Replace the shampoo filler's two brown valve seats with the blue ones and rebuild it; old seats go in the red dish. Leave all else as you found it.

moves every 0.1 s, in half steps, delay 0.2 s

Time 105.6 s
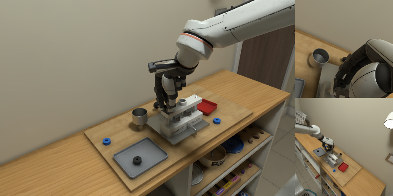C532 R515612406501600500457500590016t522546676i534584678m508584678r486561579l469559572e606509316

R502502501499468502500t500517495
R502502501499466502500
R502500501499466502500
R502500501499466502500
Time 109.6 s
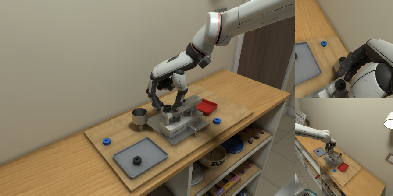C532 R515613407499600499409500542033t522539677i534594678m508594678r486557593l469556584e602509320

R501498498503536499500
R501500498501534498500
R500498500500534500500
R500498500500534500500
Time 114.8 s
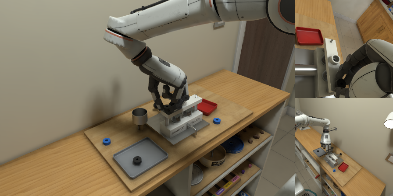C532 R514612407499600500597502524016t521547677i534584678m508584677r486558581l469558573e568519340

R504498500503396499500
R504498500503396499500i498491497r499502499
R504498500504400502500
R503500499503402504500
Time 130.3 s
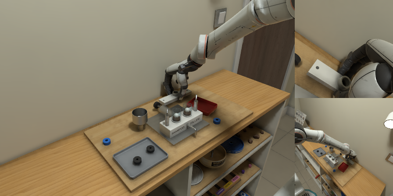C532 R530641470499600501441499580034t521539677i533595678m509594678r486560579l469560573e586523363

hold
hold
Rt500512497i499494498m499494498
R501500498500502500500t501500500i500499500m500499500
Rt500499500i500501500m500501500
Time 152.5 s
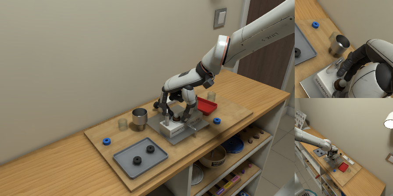C532 R524628413499600501412499548031t521539677i533592678m509592678r486557594l469555584e599509326

Rt500507499i500495500m500495500
Rt500506500i500494500m500495500
Rt500501500i500499500m500499500
Rt500505498i500498499m500497498r500500498l501500499
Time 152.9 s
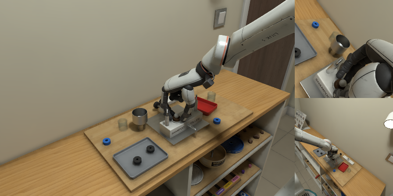C532 R524628414499600501412499548022t521544677i533587679m509587679r486557594l469555584e599509326

Rt501510497i499496498m500495497r500500496l501501496
Rt501513496i499494498m500494497r500500496
Rr500500496l501501496
Ri499494498m500493497r500500496l501501497
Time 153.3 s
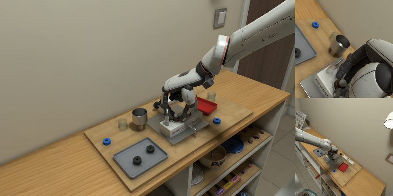C532 R524629414499600501412499548020t521545676i534586678m509587678r486557591l470556582e599509326

Ri499493498r500500496l501501497
R501498498r500501496l500501497
R501496498r500501496l500501497
R501494498t501509498i499495499r499501496l500501497
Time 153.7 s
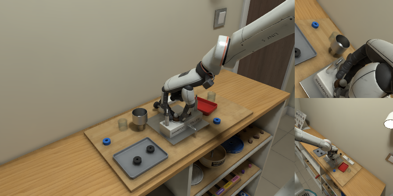C532 R524629414499600501412498548020t521546676i534586678m509587678r486557586l470557578e599509326

R503490499t501508499m500494498r499501496l500501497
R503482499t502509498i499494498m500493497
R503476499t502511498r500502498l500501498
R504470502501500498500t502512497i499494498
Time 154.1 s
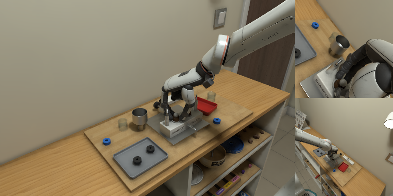C532 R524627413499600501412498548019t521545677i534586678m509586678r486558581l469559573e600509325

R504460505r500502499
R511450510r499502499
R523442521
R533446533
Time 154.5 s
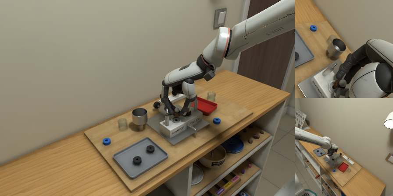C532 R525618415499600502412499548019t521546677i534586678m509586677r486560580l469559572e602509321

R541454543
R549468550
R552482552500498500500
R551494553
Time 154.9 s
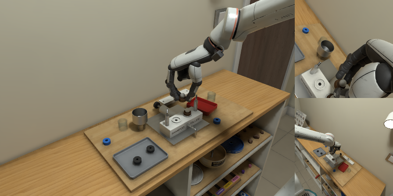C532 R532609422499600502412498548019t521546677i534586678m509586677r485561580l469560572e602509321

R551504553
R551514553
R550524551
R546536546
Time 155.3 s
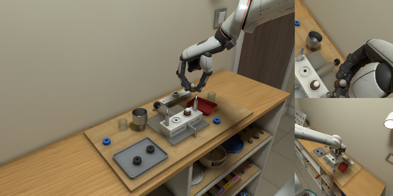C532 R544608434499600501412498547019t521546677i534586678m509586677r485561580l469560572e601509329

R542546542
R534554534503500499500t503512496m499495498
R529562526
R519562516
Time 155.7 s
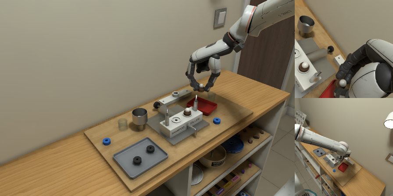C532 R554617444499600501412498547019t521546677i534586678m509586677r485561580l469560572e600511340

R511554510
R505540503
R503524499
R501512498t501510498m500496499
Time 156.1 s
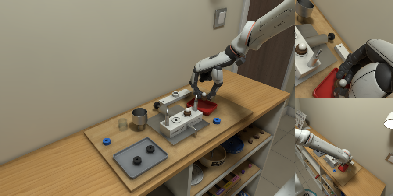C532 R557631447499600502412499547019t522546676i534586678m508586677r485561580l469560572e600514348

R501504498t501508498i499495498m500497499
hold
hold
Ri499495499
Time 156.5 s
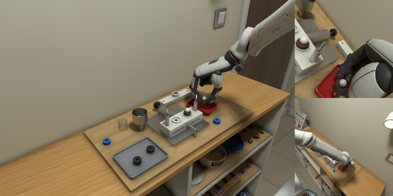C532 R558633448499600502412498547019t522546676i534586678m508586678r485561580l469560572e600514348

hold
hold
R499498497
hold
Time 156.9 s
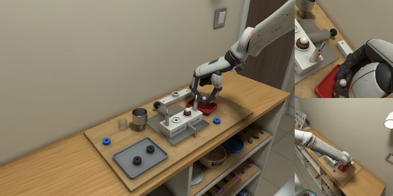C532 R558633447499600502412498547019t522546676i534586678m508586678r485561580l469560572e600514348

hold
hold
R499514497502498501500
R499528497503498504500
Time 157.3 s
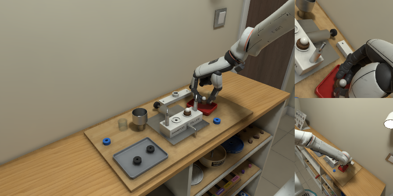C532 R557633447499600502412498547019t522546676i534586678m508586678r485561580l469560572e600514348

R499532497503500504500
R501524498
R502516496
R501508498
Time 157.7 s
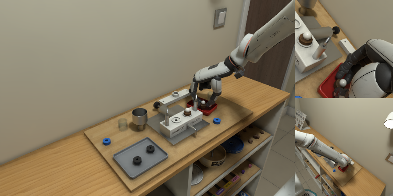C532 R557639447498600503411496546019t522546676i534586678m508586678r485561580l469560572e600515351

hold
R501502498t500510498i499494498
Rt501511497i499493498m500496499
Rt501512497
Rt501509498i499495499
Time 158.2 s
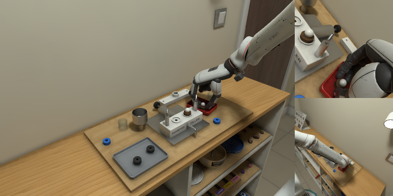C532 R557640447498600503411496546019t522546676i534586678m508586678r485561580l469560572e600515352

Rt500503499i499498499m500499499
R500502500500502500500t500499500i500501500m500500499
Rt500498500i500501500m500501500
R501500498502498501500t500498500i500502500m500502500
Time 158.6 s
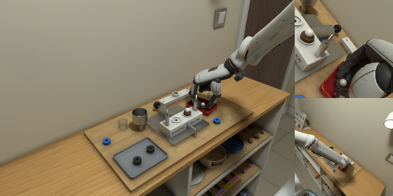C532 R557640447498600503412497547020t522545676i534587678m509587678r485561580l469560572e600515352

Rt500497500i500502500m500503500
R503498499t500497500
R503494499t500496501
R501486498
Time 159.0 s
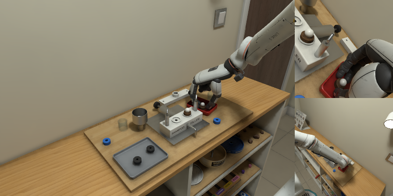C532 R557640447498600504411496546024t522544676i534590678m509589678r485561580l469560572e600515352

R501476498t500499500i500501500r501499502l499499502
R501468498t500501500m500501500r501499505l500497507
R501462498r501498505l500498505
R501460498r500498509l502496505
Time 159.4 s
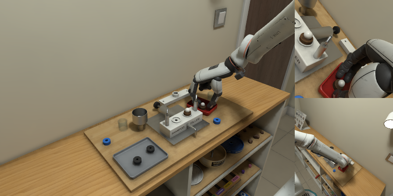C532 R557637447497600504411496546028t522541677i534590678m509590678r486560581l468559573e600514349

R500472500l502498504
Rt499500500r499499507l502498504
Rr499500503
Rr500500502l500500502
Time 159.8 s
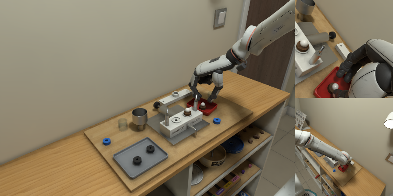C532 R557630447497600504411496546028t522542677i534591678m509591678r486558590l470555581e600513346

R501496498t500497500i500502500m500503500r500500502l500501502
R499484497t500492500i500508500m500508500
R497470496t500491500i500509500m500509500
R490452493t500494500l500500501
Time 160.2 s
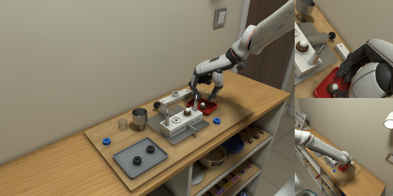C532 R557630447497600504411496546031t521541677i534592678m509593678r486558594l470555584e601513346

R480438487498500499500
R458432476
R439434466
R420448459
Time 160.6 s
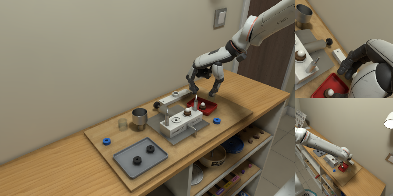C532 R552617445498600504412496546046t521533677i534600678m509600678r486558594l469555585e600511339

R413466455498500499500
R408482451
R408490451
R408498451
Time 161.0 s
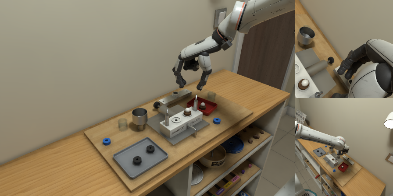C532 R533608435499600503412498547046t521533677i534600678m509600678r486558594l469555585e599510331

R406506451499502502500
R408512452
R409516453
R412518452
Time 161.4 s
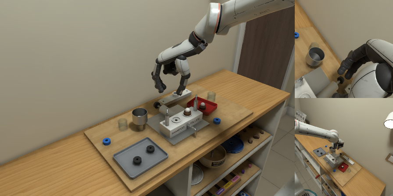C532 R514609426499600502412498547046t521533677i534600678m509600678r486558594l469555585e596510330

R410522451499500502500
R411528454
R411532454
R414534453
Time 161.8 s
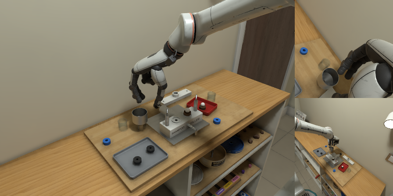C532 R494614416500600502412499548046t521533677i534600678m509600678r486558594l469555585e589511333

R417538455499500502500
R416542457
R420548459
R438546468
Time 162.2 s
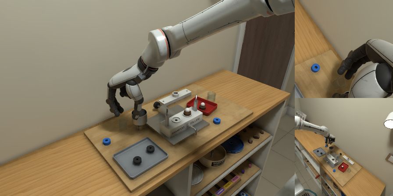C532 R474622406500600501412499548046t521533677i534600678m509600678r486558594l469555585e578514337

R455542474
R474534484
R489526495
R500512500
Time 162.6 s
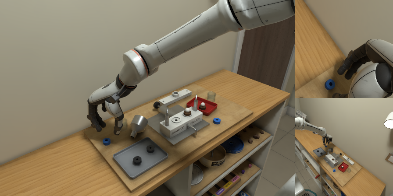C532 R460632399500600501412499547046t521533677i534600678m509600678r486558594l469555585e569518339

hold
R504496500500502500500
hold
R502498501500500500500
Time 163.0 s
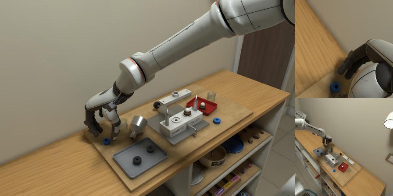C532 R460634399499600501412499548046t521533677i534600678m509600678r486558594l469555585e568519339

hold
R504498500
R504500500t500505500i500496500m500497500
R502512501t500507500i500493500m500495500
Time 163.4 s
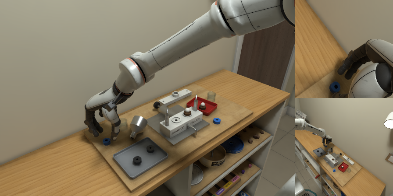C532 R460634399500600501412499548046t521533677i534600678m509600678r486558594l469555585e568519340

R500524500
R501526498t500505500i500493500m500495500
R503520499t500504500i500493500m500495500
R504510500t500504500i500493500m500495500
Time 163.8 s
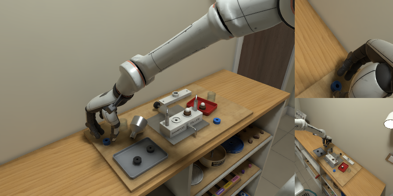C532 R460638399500600501412499548034t521540677i534594678m509596678r486558594l469555585e566520341

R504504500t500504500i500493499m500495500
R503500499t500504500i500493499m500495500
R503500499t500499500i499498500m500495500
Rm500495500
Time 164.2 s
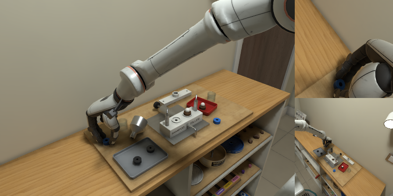C532 R460641399500600501412499548022t521544677i535585678m509589678r486558594l469555585e566521341

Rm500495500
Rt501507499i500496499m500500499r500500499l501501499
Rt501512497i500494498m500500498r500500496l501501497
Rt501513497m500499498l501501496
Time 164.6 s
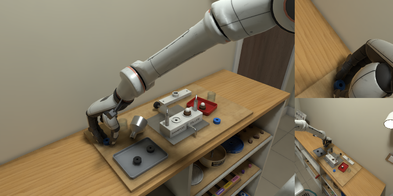C532 R460641399500600501412499548022t521541677i533585679m509584678r486558594l469555585e566521341

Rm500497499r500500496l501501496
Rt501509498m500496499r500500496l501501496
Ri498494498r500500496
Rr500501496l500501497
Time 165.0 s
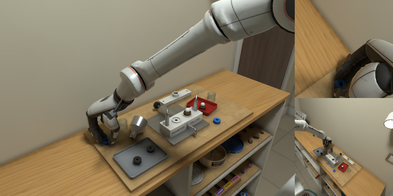C532 R460641399500600501412499548019t521545676i535584678m509586677r486558589l470557579e566521341

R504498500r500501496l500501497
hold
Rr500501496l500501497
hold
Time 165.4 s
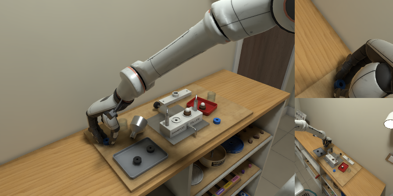C532 R460641399500600501412499548019t521544677i534584678m509586677r486558584l470558576e566521341

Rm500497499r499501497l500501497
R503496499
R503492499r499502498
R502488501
